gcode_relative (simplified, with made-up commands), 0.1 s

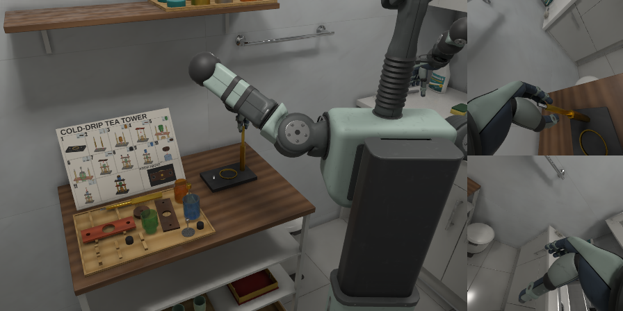R 417 -236 428, 0 0 -100, 100 0 0, 81, tips 13 -10 103, 18 89 104, 3 90 105, -11 90 102. L 524 338 220, -2 1 -100, -90 44 2, 20, tips 12 -23 104, 20 -55 105, 5 -56 105, -8 -34 55. Base. Camera -768 359 879, 85 1 -52, 1 -100 0

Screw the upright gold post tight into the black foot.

T2 G91 G1 X-0.4 Y-0.2 Z0.0 A0.2 B-0.3 C11.4 S19.5
